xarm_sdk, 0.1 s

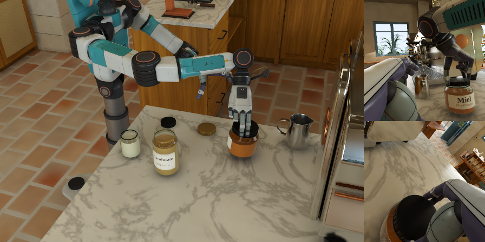R 689 -300 123, 0 1 -100, 25 -97 -1, 79, tips 17 3 123, 24 99 121, 6 96 123, -8 29 64, -17 31 56. L 544 -146 145, 46 -65 -60, -84 -10 -53, 93, tips 15 28 112, 21 -120 108, 4 -122 112, -13 -122 108, -29 -117 86. Camera 877 -1378 909, -29 76 -58, 94 34 -4
right.set_servo_cartesian([689.0, -299.6, 122.8, -179.6, 0.1, 14.3])
right.set_gripper_position(725)
right.move_thumb(16.9, 3.4, 123.2)
right.move_index(24.4, 99.3, 120.5)
right.move_middle(5.6, 96.3, 123.2)
right.move_ring(-8.0, 29.0, 64.3)
right.move_little(-17.1, 31.3, 56.3)
left.set_servo_cartesian([544.0, -146.3, 145.1, -138.9, -36.6, -110.5])
left.set_gripper_position(850)
left.move_thumb(14.7, 28.2, 112.3)
left.move_index(21.0, -120.3, 107.6)
left.move_middle(3.7, -122.2, 112.0)
left.move_ring(-12.6, -122.3, 108.1)
left.move_little(-29.4, -117.0, 85.7)

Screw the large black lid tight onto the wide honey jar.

right.set_servo_cartesian([694.8, -324.1, 120.0, -180.2, -0.1, 13.2])
right.set_gripper_position(589)
right.move_thumb(17.9, 51.4, 110.2)
right.move_index(22.1, 75.9, 123.6)
right.move_middle(6.1, 67.8, 119.3)
right.move_ring(-8.2, 29.2, 63.1)
right.move_little(-16.6, 31.3, 57.1)
left.set_servo_cartesian([504.7, -162.0, 148.1, -141.1, -19.2, -113.1])
left.move_middle(3.8, -121.4, 111.8)
left.move_ring(-12.6, -122.3, 108.0)
left.move_little(-29.1, -116.6, 86.0)
